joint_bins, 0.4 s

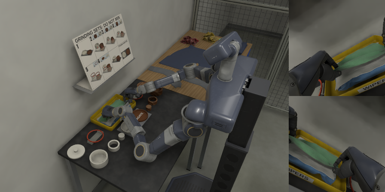R joints 32 66 -98 72 17 -38 78, 671 -105 59, 30 17 -94, 95 -1 31, 0, tips 15 34 124, 17 49 125, 7 45 62, -10 43 56, -22 42 51. L joints 24 47 -66 69 11 -43 50, 682 82 61, 30 -17 -94, -95 0 -31, 0, tips 14 -36 125, 17 -50 125, 6 -45 63, -10 -43 56, -22 -42 51. Torso joints 603. Base. Camera -92 982 1170, 38 -68 -63, -87 -49 1

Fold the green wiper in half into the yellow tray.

128 128 128 128 128 128 128 40 127 112 131 125 150 131 128 127 135 128 127 133 127 127 132 128 128 128 128 128 128 128 41 128 148 130 125 102 132 128 129 136 128 130 133 128 129 132 128 128 128 128
